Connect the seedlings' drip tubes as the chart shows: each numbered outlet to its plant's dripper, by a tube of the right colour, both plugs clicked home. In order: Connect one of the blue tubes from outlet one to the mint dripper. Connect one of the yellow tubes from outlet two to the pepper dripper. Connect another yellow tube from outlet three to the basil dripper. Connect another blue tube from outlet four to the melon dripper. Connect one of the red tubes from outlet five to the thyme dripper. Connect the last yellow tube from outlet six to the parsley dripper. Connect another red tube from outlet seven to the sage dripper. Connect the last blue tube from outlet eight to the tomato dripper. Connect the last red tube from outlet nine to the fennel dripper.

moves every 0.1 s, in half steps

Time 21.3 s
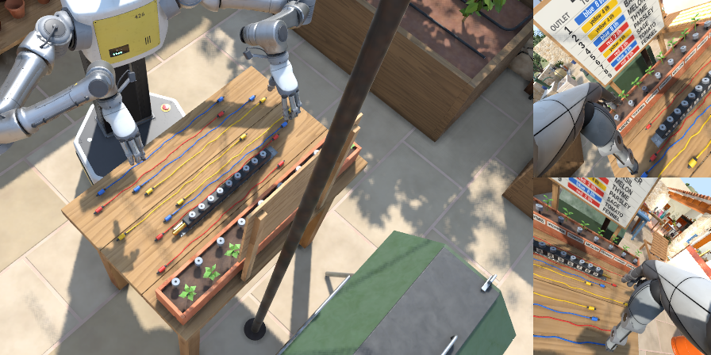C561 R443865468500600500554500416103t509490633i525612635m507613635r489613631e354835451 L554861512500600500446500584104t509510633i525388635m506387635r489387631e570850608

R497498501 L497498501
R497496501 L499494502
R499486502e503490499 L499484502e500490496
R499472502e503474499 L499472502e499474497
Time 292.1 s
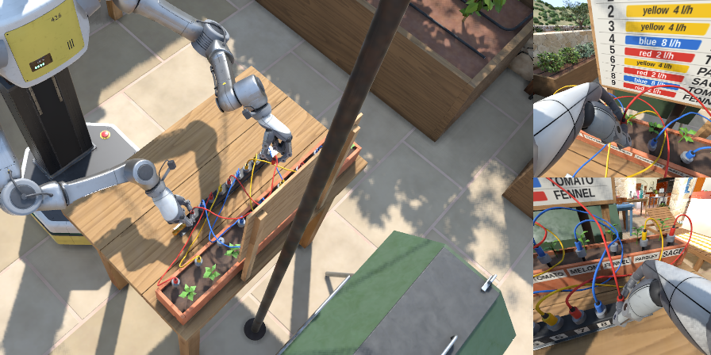C561 R490914435555581522530506405000t518540621i519564622m507549567r489547560e374860416 L551870464492582443401500513000t518459622i519436624m507451567r489453560e495861572

Rt503526487
R497502503t503526487
R497496503t503526487
R497492503t503526487
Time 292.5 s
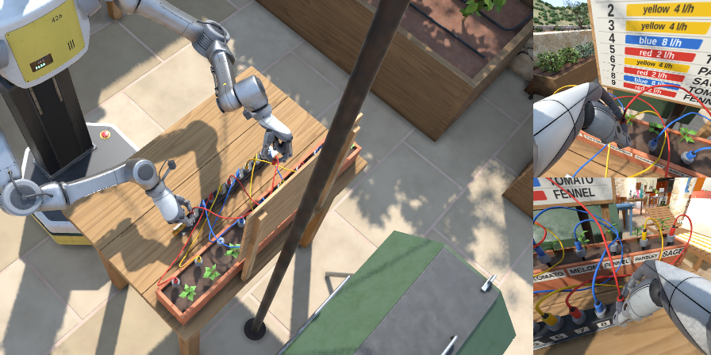C561 R490914435554581523530507405000t518540622i519564623m507549567r489547560e374860416 L552870463492582443401500513000t518459622i518435624m507451567r489453560e495861572

R497490503t503526487
R497496503t503524489i505477487
R499504502t503526487i506475484
Rt503526487
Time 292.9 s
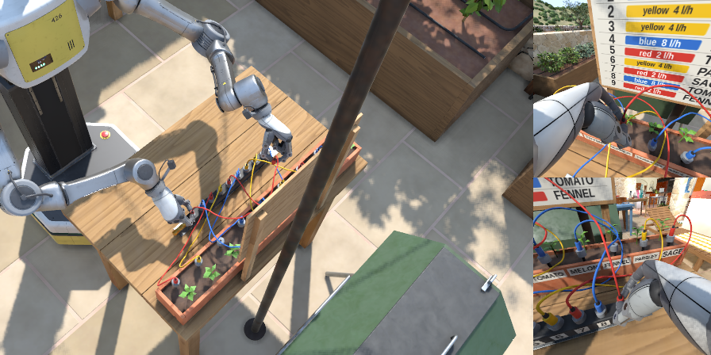C561 R490914435555581522530506405000t518541622i519564623m507549567r489547560e373860416 L551870464492582443401500513000t518459622i518435624m507451567r489453560e495861573

Rt503526487
Rt503526487
Rt503526487
Rt502520491i504480489
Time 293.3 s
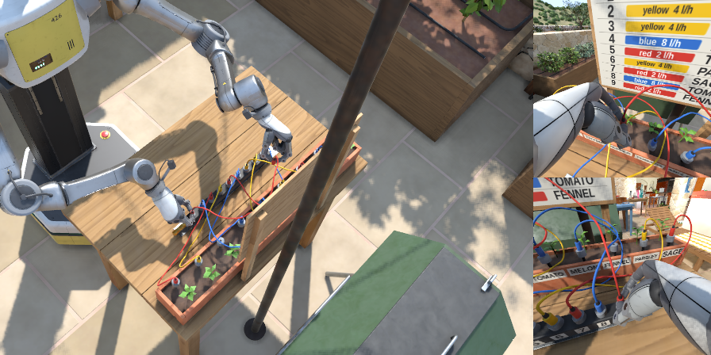C561 R490914435555581523530506405000t518541622i519564623m507549567r489547560e373860416 L551870463492582443401500513000t518459622i518435624m507451567r489453560e495861572

Rt500507498i501493497
Rt500499500i500500501
Ri500501500
R497504501t500499500
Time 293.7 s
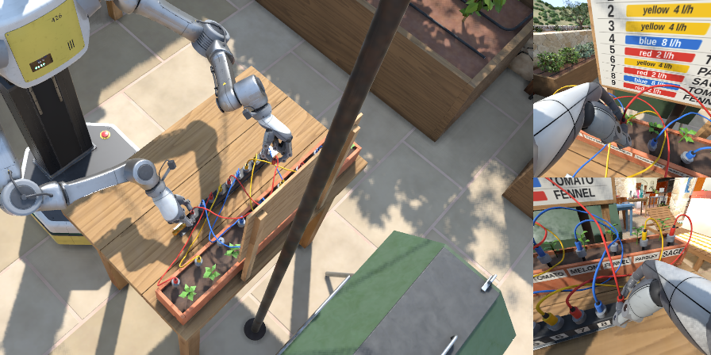C561 R490914435555581523530506405002t518539622i519566623m507549567r489547560e374860416 L551870463492582443401500513000t518459622i518435624m507451567r489453560e495861572

Rt500499500i500501500
Rt500497500i500503500
Rt499491500i499507500m500499504r500498503
Ri499508500m500498507r500499505
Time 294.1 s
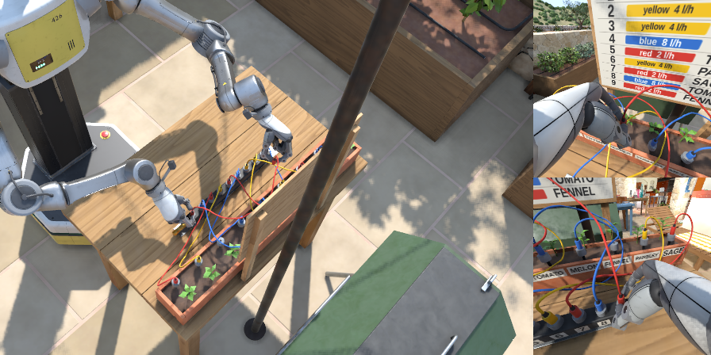C561 R490915436554581523530507405010t517533622i518571623m507548570r489546562e374861416 L551870464492582443401500513000t518459622i518435624m507451567r489453560e495861573

Ri499504500m500498508r500499506
Ri500499500m500500507r500499506
Ri500498500m500500505r500499505
Rm499500504r500498504
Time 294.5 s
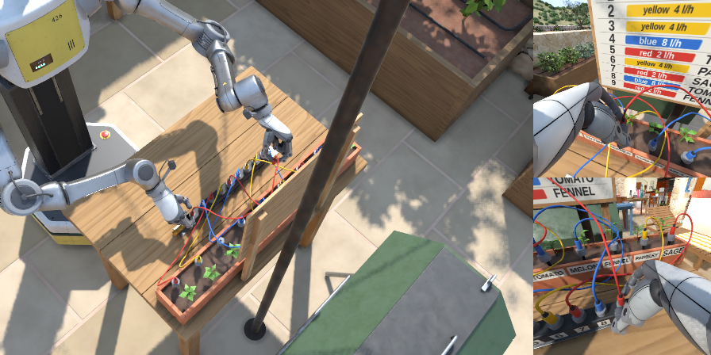C561 R490915435554581523530507405013t516530622i518572623m507547578r489545569e373861416 L551870463492582443401500513000t518459622i518435624m507451567r489453560e495861573

hold
R497496501
Rr500500501
hold
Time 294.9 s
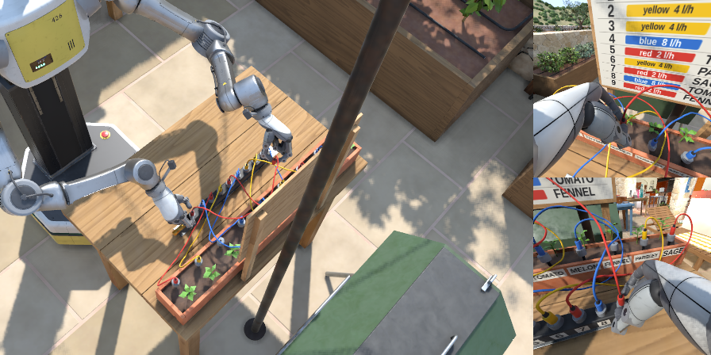C561 R490915436554581523530507405013t516530622i518572624m506546580r489543571e373861416 L551870463492582443401500513000t518459622i518435624m507451567r489453560e495861573

hold
hold
hold
R496496500
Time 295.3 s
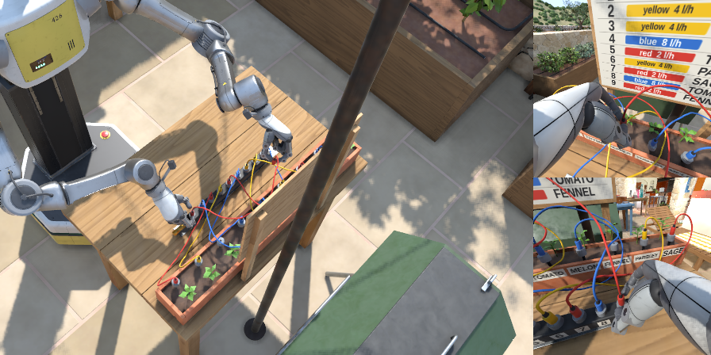C561 R490915436554581523530507405013t516530622i518572624m506546580r489544571e373861416 L551870463492582443401500513000t518459622i518435624m507451567r489453560e495861573

R494494499
R493490497
R484476493e494484484
R474460490e484474473
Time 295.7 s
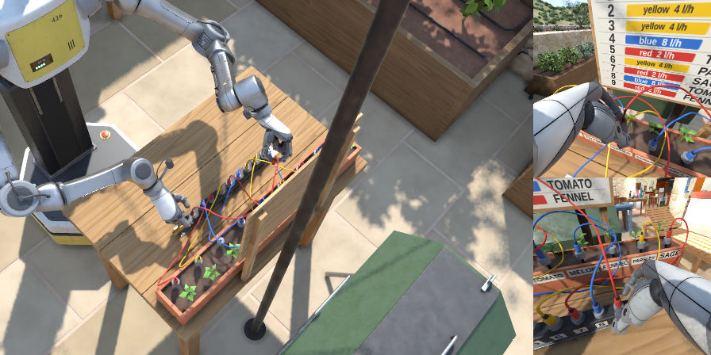C561 R488911434555581522530506405013t516530622i518572624m506546580r489544572e372859414 L551870463492582443401500513000t518459622i518435624m507451567r489453560e495861573

R459440484e470468465
R448426479e460460458
R439416475e452452455 L493496497
R434416471500498500500e444448453 L487496490500498500500
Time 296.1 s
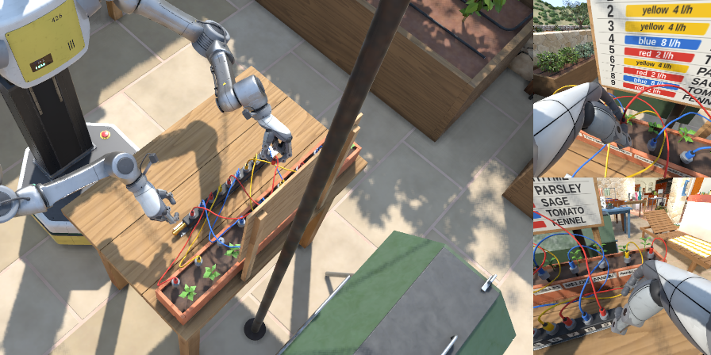C561 R477895430555581522530506405013t516530622i518572624m506546580r489544572e363851406 L551870463492582443401500513000t518459622i518435624m507451567r489453560e495861572

R431428463500494500500e433448455 L473492473500496500500
R424442453497490501500e419450460 L455486454501494498500
R418454444496486500500e404446464 L438480433501492498500
R416462439494484499500e396442469 L428480420501492498500
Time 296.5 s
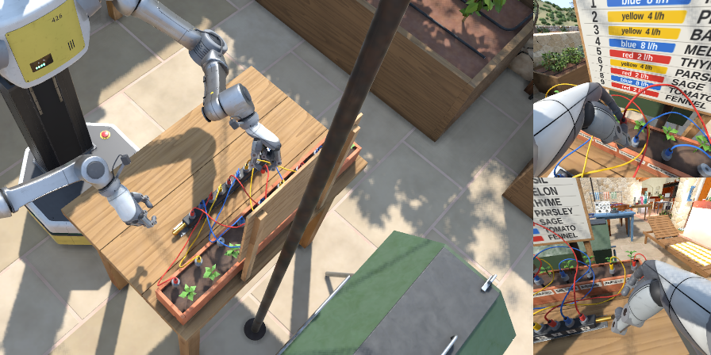C561 R460883419553581524537503407013t516530622i518572624m506546580r489544572e345840396 L541867451495582443400500508000t518459622i518435624m507451567r489453560e493862563

R416468439494486499500e396442478 L424482416503492499500t504485492i502512495
R424472444496486500500e404442486 L426488419502492501500t504486493i502511496
R442476459498490499500 L430502421500492500500t503484492i502513495
R463484475498494499500 L434518423501492498500t504481491i503516493
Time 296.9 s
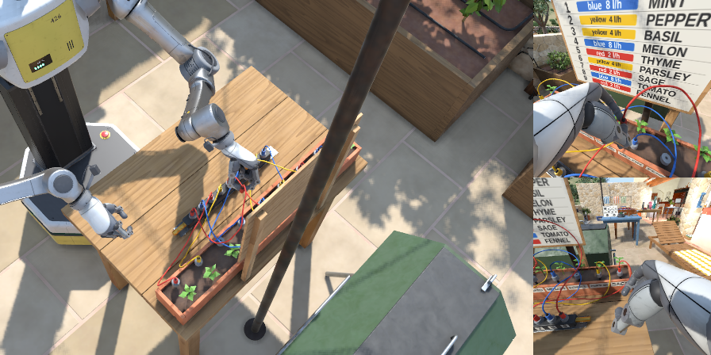C561 R446878408552582526545500411013t516530622i518572624m506546580r489544572e325828393 L525867433499582443400500502000t518459622i518435624m507451567r489453560e488863545

R483492488 L436532423501492498500t504478489i503519491e457508424
R495496498500498500500 L441546426500492500500t504483492i503514494e456508432
L453552438498492499500t504485492i502511495e459508445
L463554455
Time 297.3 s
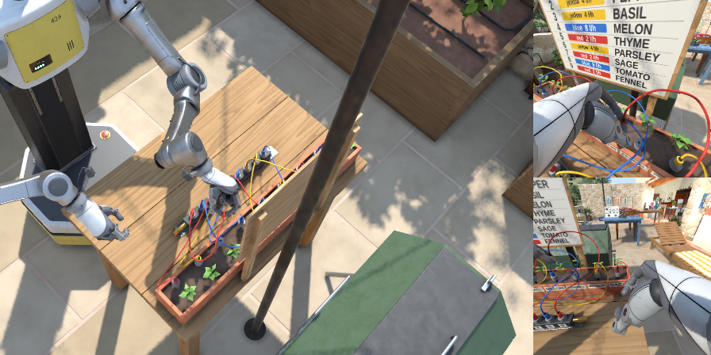C561 R445878407551582527546500411013t516530622i518572624m506546580r489544572e321826393 L514877417503583444400501496000t518459622i519435624m507451567r489453560e479865530

L478556475498498499500t504482491i502515493
L491558490t504480490i503517492
L501556494t505477488i504520490
L503548493t505475486i504522488
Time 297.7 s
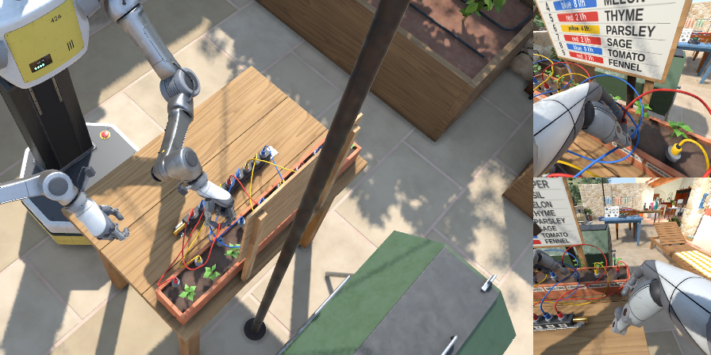C561 R445877407551582527546500411013t516530622i518572624m506546580r489544572e322826393 L512890414503583444400501496000t518459622i519436624m507451567r489453560e474869527

L505532489t504477488i504519490
L505518485t505475486i505522488
L504506480t503476489i505524486
L506502481t502479491i504522488
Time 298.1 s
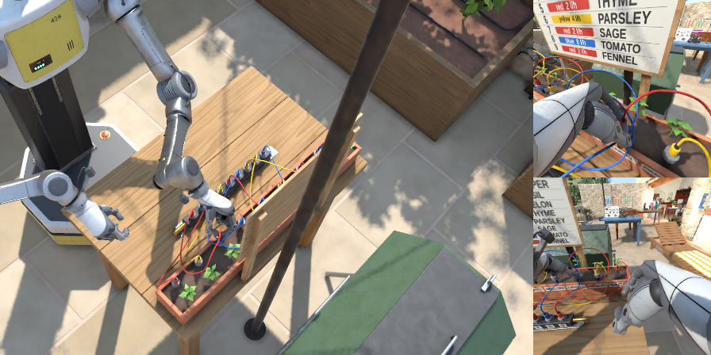C561 R444877407551582527546500411013t516530622i518572624m506546580r489544572e321826393 L513894409503582443400501496000t518459622i519436623m507451567r489453560e472868524

L506500487t501484494i503516492m500500499r500500499e500484480
L503500493t501487495i502513494e502486486
L501498498t502486495m499500500
L499498502t501486494m500500501r500500501
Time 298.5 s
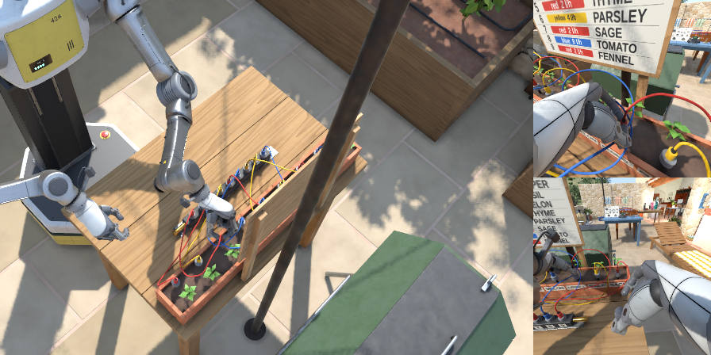C561 R445878407551582527546500411013t516530622i518572624m506546580r489544572e322826393 L514894407503582443400501496000t518460623i519437624m507451566r489453559e472866522

Lt501486494
Lt501486494i502514493
Lt501486494
Lt502486494
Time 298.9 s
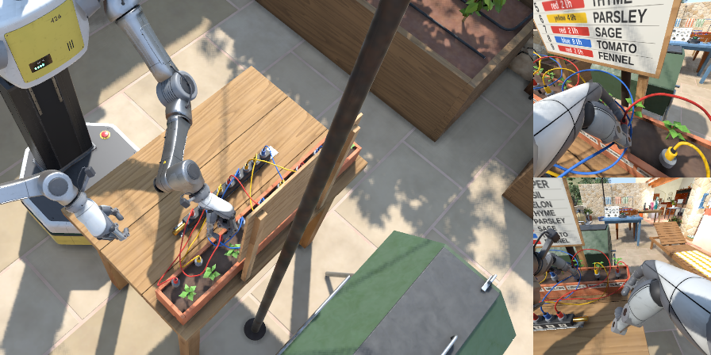C561 R445878407551582527546500411013t516530622i518572624m506546580r489544572e322826393 L514894407503582443400501496000t518460623i519437624m507451567r489453560e472866522

R502498505 L500498504t502486494
L502498505t502486494
Lt502486494
L500498504t502486494
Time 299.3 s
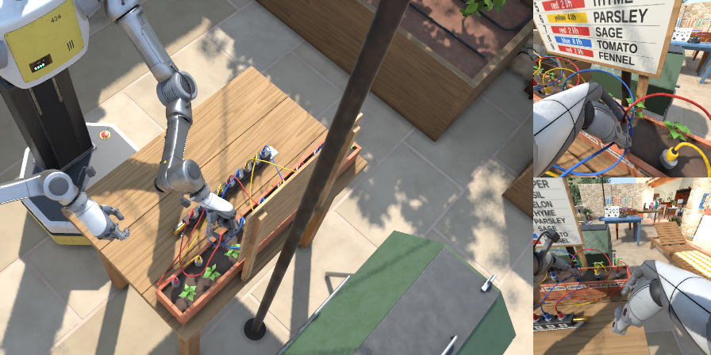C561 R445878407551582527546500411013t516530622i518572624m506546580r489544572e322826393 L514894407503582443400501496000t518460623i519437624m507451567r489453560e472866522

Lt502486494
Lt502486494
L498500504t502486494
L498502504499500502500t502486494
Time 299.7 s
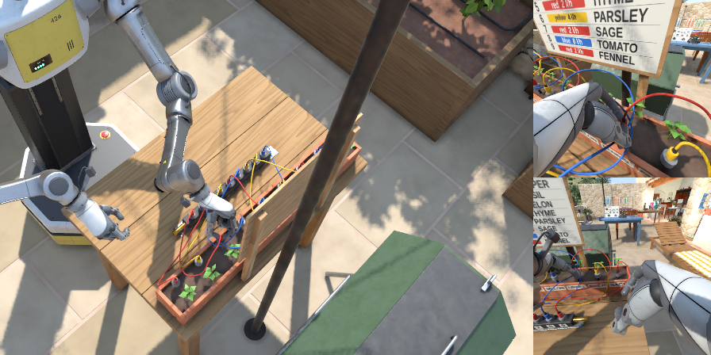C561 R445878407551582527546500411013t516530622i518572624m506546580r489544572e322826393 L514895407503582443400501496000t518460623i519437624m507451567r489453560e472866522

L498504504497500503500t502486494
L500506504t502486494
L500506504t502486494
L498506504t502486494
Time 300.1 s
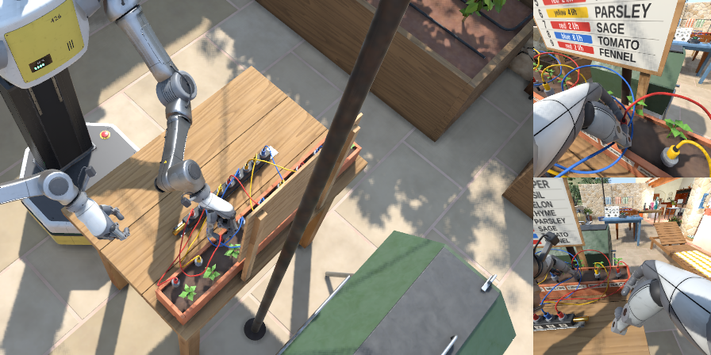C561 R445877407551582527546500411013t516530622i518572624m506546580r489544572e322826393 L514896408502582442400500496000t518460623i519437624m507451567r489453560e471867523

L498506504t502484494i503515493r500501500
Lt502481492i504517491
R501500503 Lt502479490i504520489
Lt503476489i500522487
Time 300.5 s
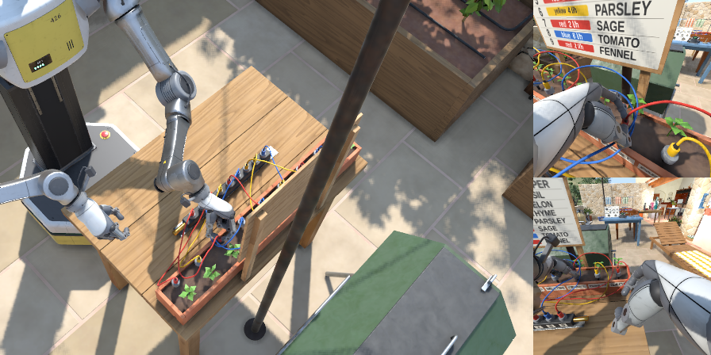C561 R445878407551582527546500411013t516530622i518572624m506546580r489544572e322827393 L514897408502582442400500496000t518460622i524438624m507451567r489454560e471868523

L504500502t503474487i496522486
Lt504471485i503526482
Lt504471485
Lt504471485i505526483
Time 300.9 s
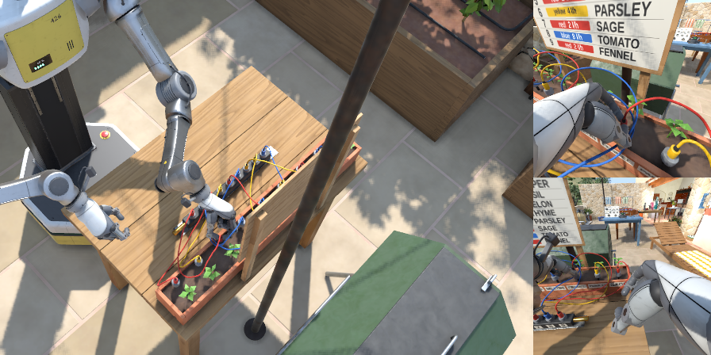C561 R445878407551582527546500411013t516530622i518572624m506546580r489544572e322827393 L514896408502581442400500496000t518460623i519437623m507451567r489454560e471868523

Lt504470484
Lt504470484
Lt504470484
L498506504501500503500t504471484
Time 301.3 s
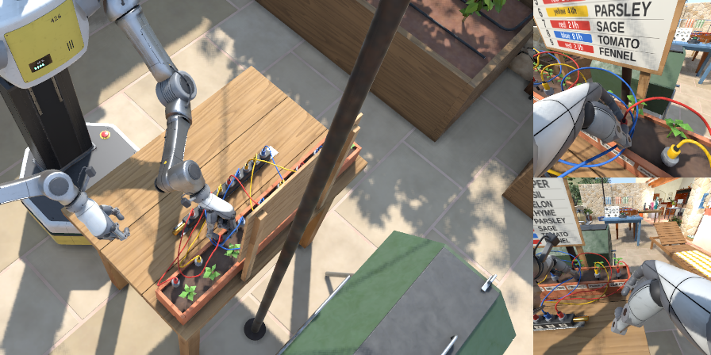C561 R445878407551582527546500411013t516530622i518572624m506546580r489544572e322827393 L514896408502581442400500496000t518460623i519437623m507451567r489454560e471868523

L496510505503500508500t504471485
L497512503t504471485
L497514503t504471485
L495516502t504471485
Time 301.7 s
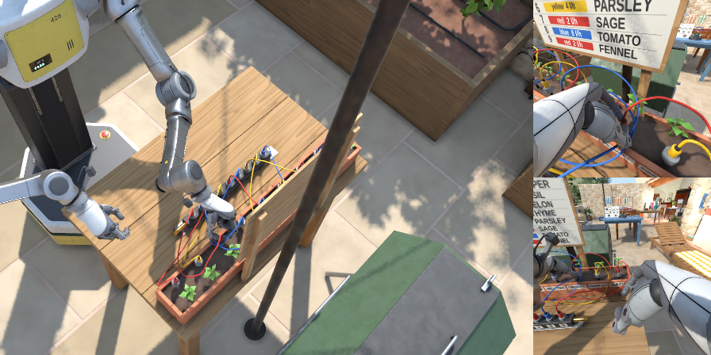C561 R445878408551582527546500411013t516530622i518572624m506546580r489544572e322827393 L514897408500582443400497496000t518460622i519437623m507451567r489454560e471867522

L496518500501500503500t504471485
L496520500t503471485
L496518500t503471485
L497516503t503471485
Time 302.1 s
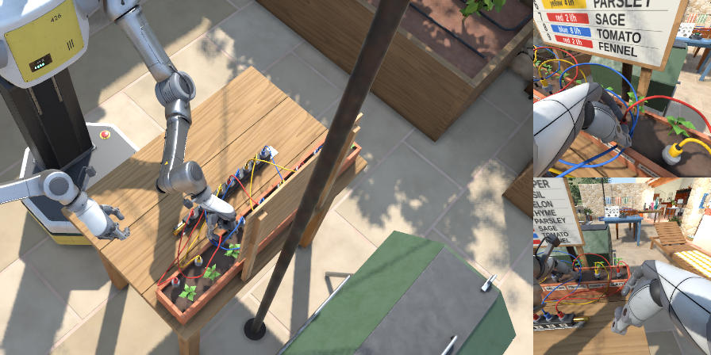C561 R445878408551582527546500411013t516530622i518572624m506546580r489544572e322827393 L514898408500582443400497496000t518460622i519437623m507451567r489454560e471867522

Lt503471485
Lt503471485
Lt503471485
Lt503471485
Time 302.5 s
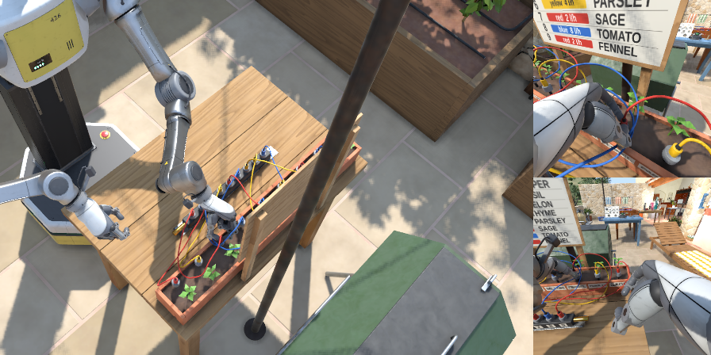C561 R445878407551582527546500411013t516530622i518572624m506546580r489544572e322827393 L514898408500582443400497496000t518460622i519437623m507451567r489454560e471867522

Lt503471485
L495514502t503471485
L495508502t503471485
L497498503t503471485
